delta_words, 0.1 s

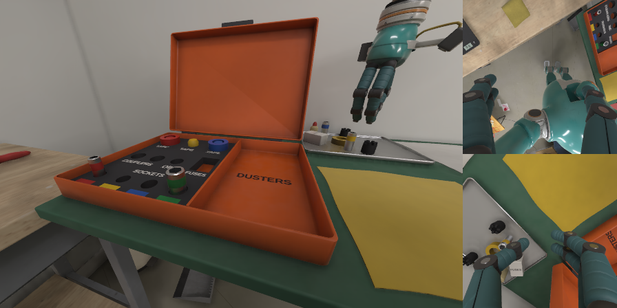R 293 49 337, 0 100 0, -81 0 -59, 33, tips 0 -25 146, 12 25 147, -12 25 147. L -295 -281 -119, 0 100 0, 73 0 68, 126, tips 0 75 145, 12 -74 147, -12 -74 147. Base. Head -43 23. Camera 1071, 0 39 92, 100 0 0

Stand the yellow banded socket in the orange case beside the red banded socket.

R right 26 down 1 away 36 cw 8 tipright 1 open 1t500501500i500500500m500500500 L right 0 B500500500
